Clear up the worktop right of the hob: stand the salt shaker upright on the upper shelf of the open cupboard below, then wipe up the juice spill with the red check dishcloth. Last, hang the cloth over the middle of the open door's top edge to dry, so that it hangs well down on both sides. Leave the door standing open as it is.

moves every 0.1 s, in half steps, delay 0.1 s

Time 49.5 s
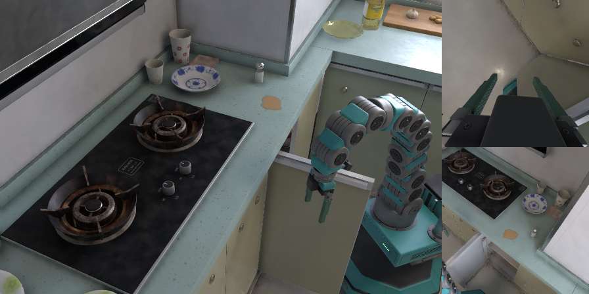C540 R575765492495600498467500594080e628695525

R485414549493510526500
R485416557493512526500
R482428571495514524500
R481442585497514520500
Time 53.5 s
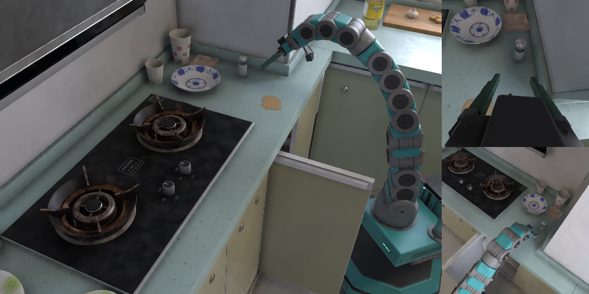C540 R545723642446577534553500585068e633691592

R498500502
R483506513
R466512528500502500500
R447516545502504500500
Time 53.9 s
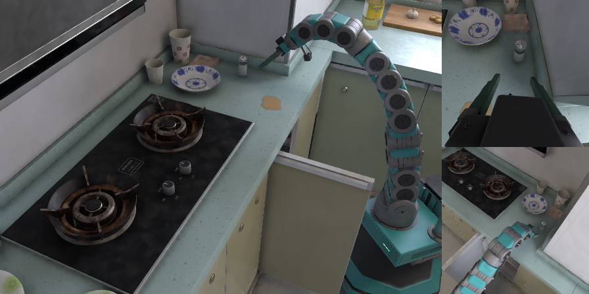C540 R542725644446577534553500585068e631692592

R435522554
R431530556502502502500
R433538550
R444544541e440544527
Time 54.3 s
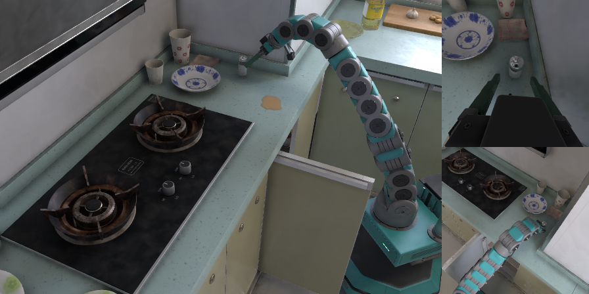C540 R529731656447577534555500584068e612702598

R454544532e465530524
R471532524
R479526517
R488514507
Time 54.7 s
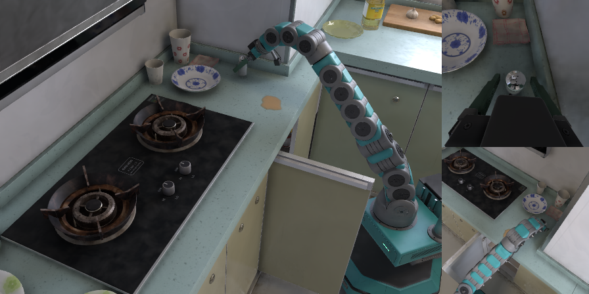C540 R519740662447577535555500583068e600711603

R498502502
R502496500
hold
hold
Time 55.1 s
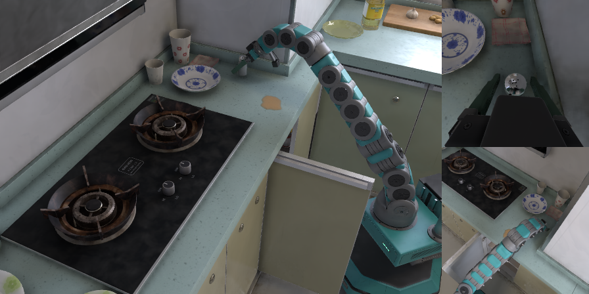C540 R518741663446577535555500583068e600712604

hold
R502496500
hold
R504496500
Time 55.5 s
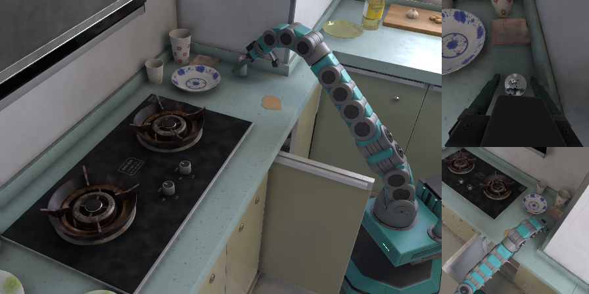C540 R518741663446577535555500583068e599712604

hold
hold
hold
R500498498500500500460
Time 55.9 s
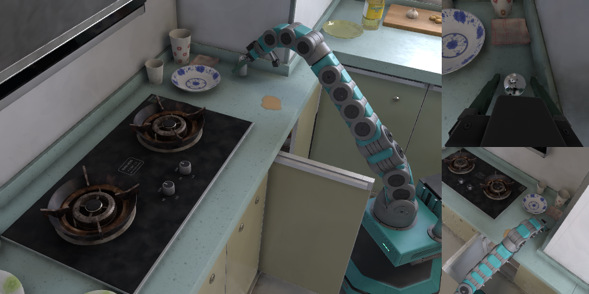C540 R518741663446577535555500583068e600712604

R502498498500500500460
R502496498500500500460
R502496500500500500460
R502498500500500500460
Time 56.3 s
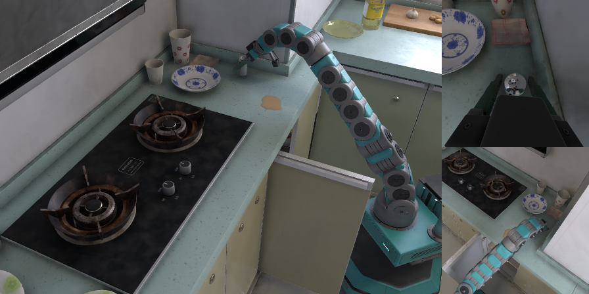C540 R518741663446577535555500583053e599712604

R504498498500500500460
R504496498500500500461
hold
hold
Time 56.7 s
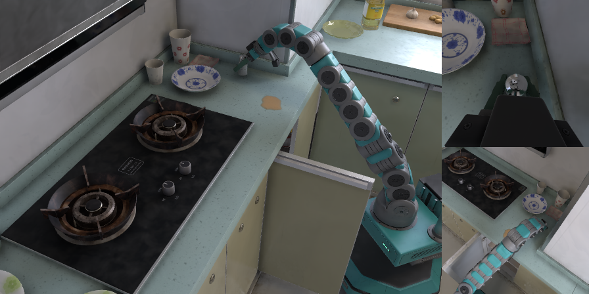C540 R518741663447577535555500583037e599712604

hold
hold
R508478492
R519458481
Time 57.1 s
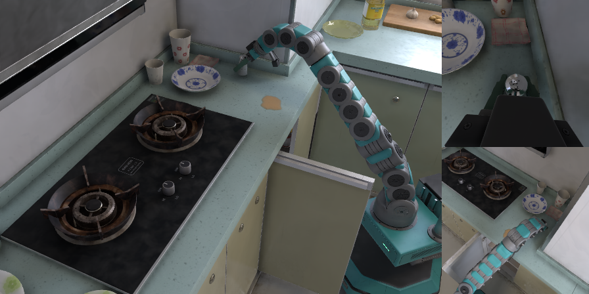C540 R518741663447577535555500583037e599712604

R534452466e528472473
R547452453500502500500e554450465
R549468451e570448468
R549486455e573456476
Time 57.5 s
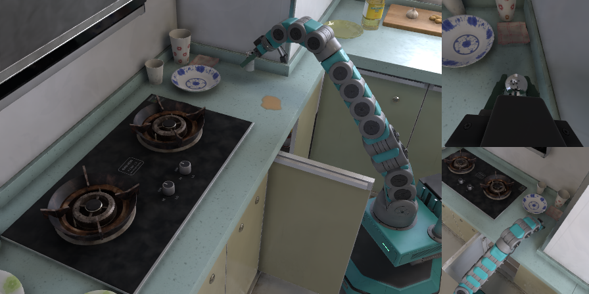C540 R526731655446576536556500583037e606705599

R544496456
R553498447498500500500
R564496435500502500500
R574494428
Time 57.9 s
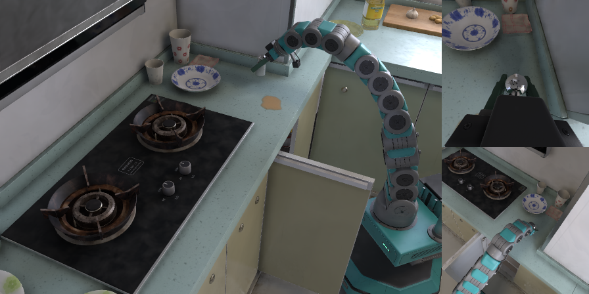C540 R537731644446576537557500582037e624695593

R574496428496502498500
R572498428
R570498428
R570494428498502498500
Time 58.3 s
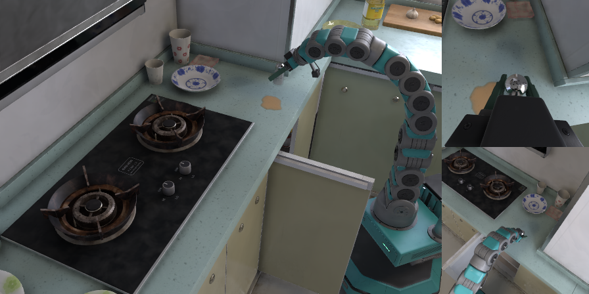C540 R553731628447576538558500581037e644689583

R570498428
R570498428
R570500428498500498500
R566510430498502498500e570502462
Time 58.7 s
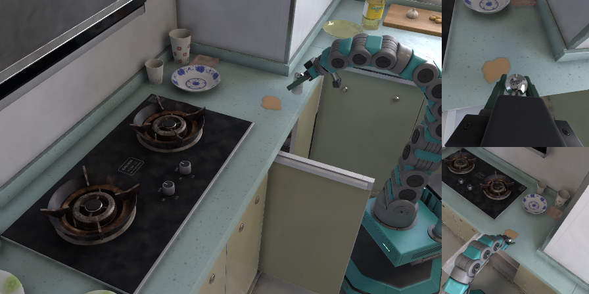C540 R569731612447576539559499581037e662687571

R564524431e571510476
R553546441e561516489
R538568456e546522499
R521586475
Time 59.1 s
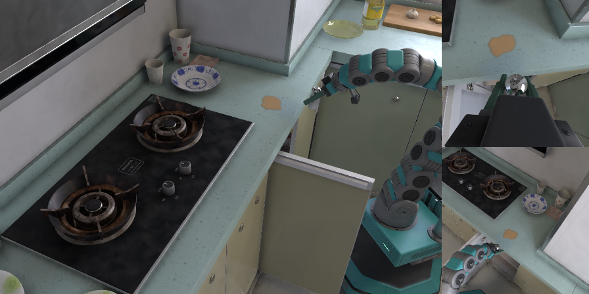C540 R582739599448575540560499580037e678689564

R507592490e506526504
R496596500e491526510
R496598502e485526509
R498588500e485522509
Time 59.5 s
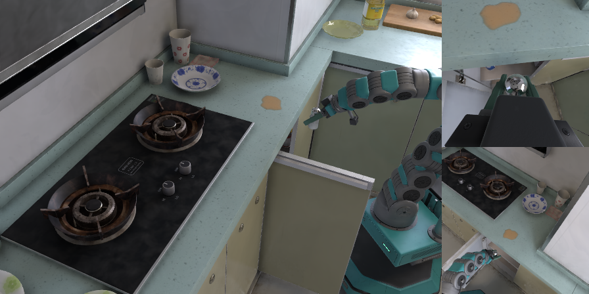C540 R584760597448576540560499580037e680695564

R496574500e485520513
R496560502e485516511
R498542502e488512507
R498526500e494508508
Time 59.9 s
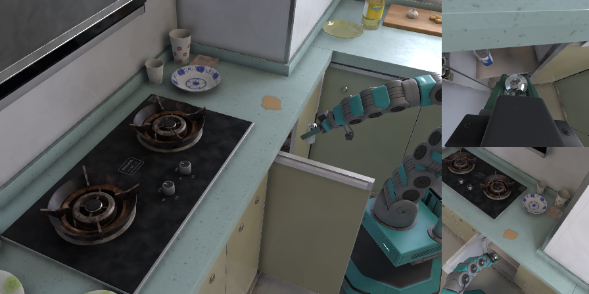C540 R583776597448576539560499580037e676700565

Re498504506
hold
hold
hold
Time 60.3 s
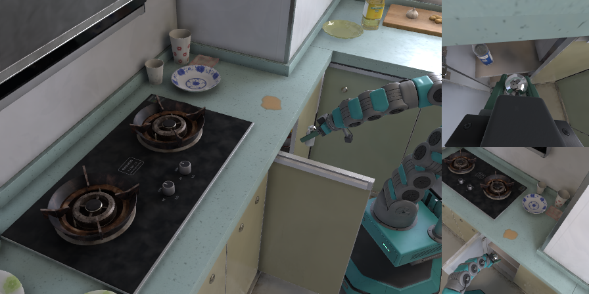C540 R583778597448576539560500580037e675701566

hold
hold
R496502502
hold
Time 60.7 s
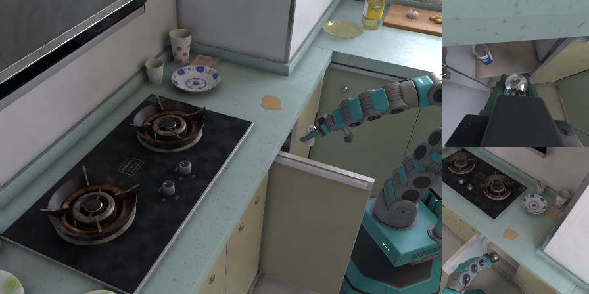C540 R583778597448576539560500580037e675701566

hold
hold
R498520504500504500500e488504497
R494542506500508500500e470508494
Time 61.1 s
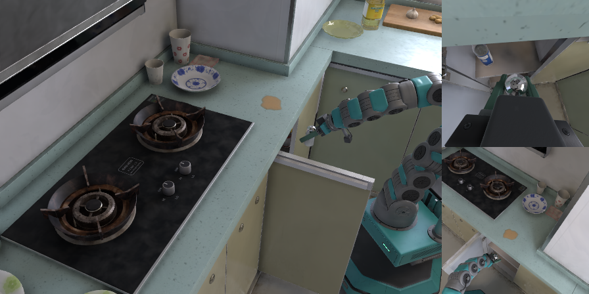C540 R582779597448576539560500580037e674701566

R490564507498512500500e452514491
R487580509498516500500e435520484
R485588509498518500500e420526462
R481588511498516500500
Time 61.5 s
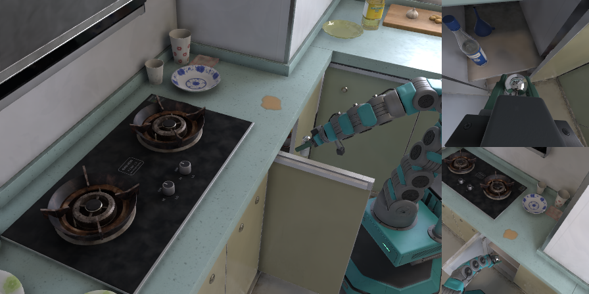C540 R580795599453576544568500573037e664704563

R467584518498510500500
R455576524500506500500
R444570527
R438564529
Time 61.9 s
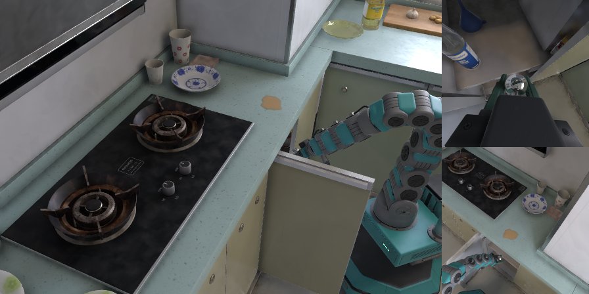C540 R571813603457577548574499567037e641712552

R436560531
R436560531
R434556530
R434550530
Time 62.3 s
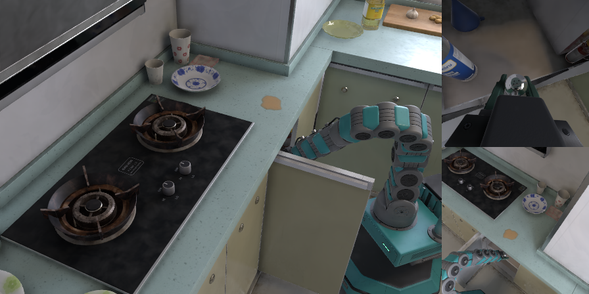C540 R557827610458577548574499567037e617725550

R440544527
R449534523
R461522518
R475516513
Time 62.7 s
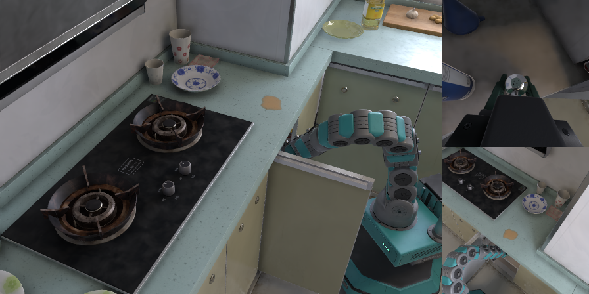C540 R545837616457577547574500567037e602735553

R488506507500500502500
hold
hold
hold
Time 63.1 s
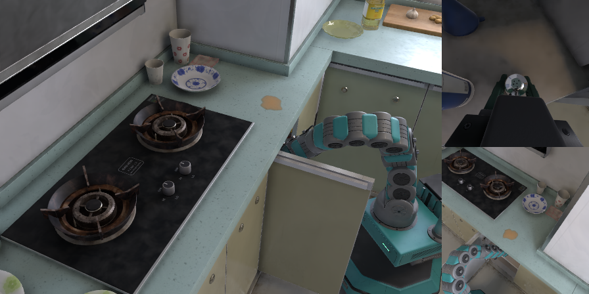C540 R542839617457577547574500567037e598738554

hold
hold
R500496500
R502496500
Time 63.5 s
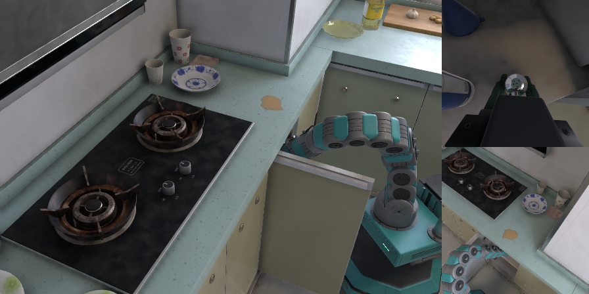C540 R542839617457577547574500567037e598738554

R502496500
hold
hold
hold
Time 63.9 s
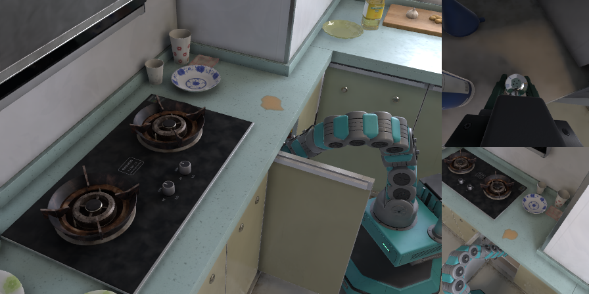C540 R542838617457577547574500567037e598738554

R500502500
R500504500
R502506500
R502506500
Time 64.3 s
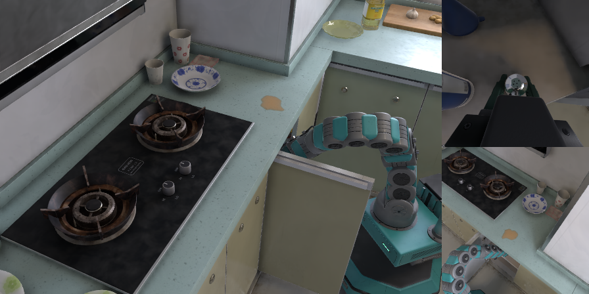C540 R542839617457577547574500567037e598738554

R500506500
R500506500
R502506498
R502506498
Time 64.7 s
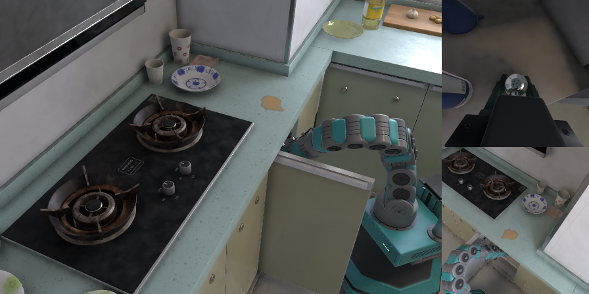C540 R542841617457577547574500567037e597740553

R500498500
hold
hold
hold
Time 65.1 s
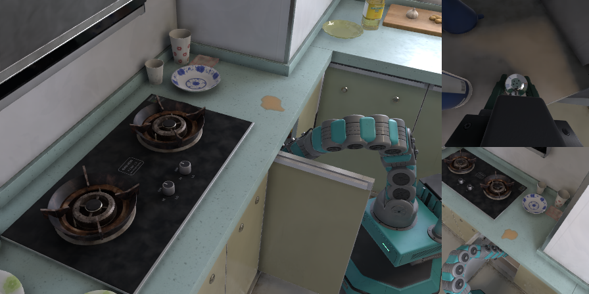C540 R542841617457577547574500567037e597741553

hold
hold
R502498500500500500527
hold
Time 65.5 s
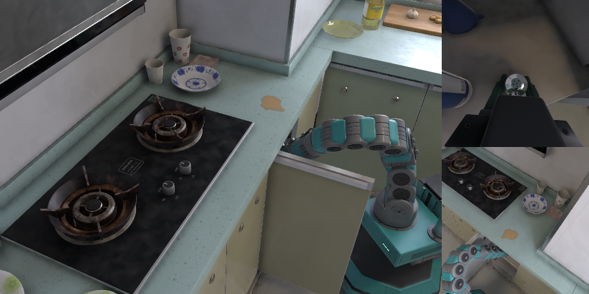C540 R542841617457577547574500567037e597741553

hold
hold
hold
hold
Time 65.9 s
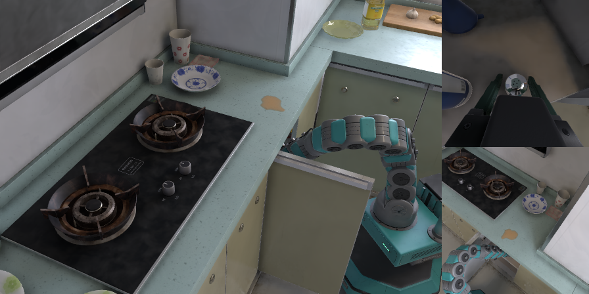C540 R542841617457577547574500567061e597741553

hold
hold
hold
hold
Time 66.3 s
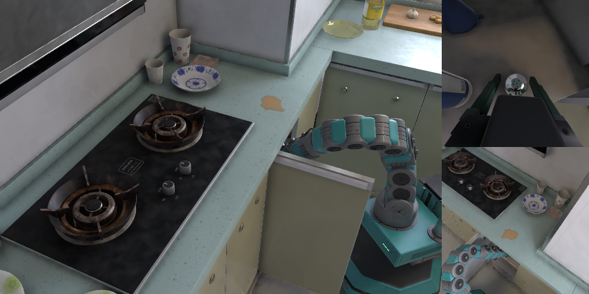C540 R542841617457577547574500567064e597741553

R504492494
R515480483
R530464470
R542452456
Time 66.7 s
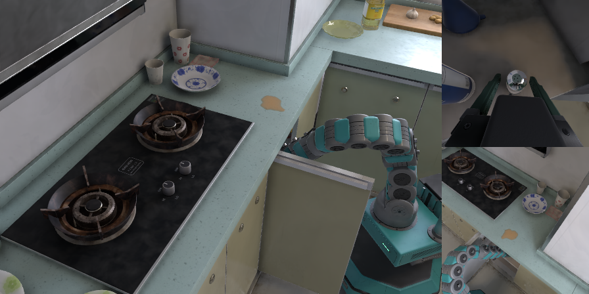C540 R545838614456577547574500568064e599739552

R551446449
R557440449
R562438457e588436497
R568436472e595434515
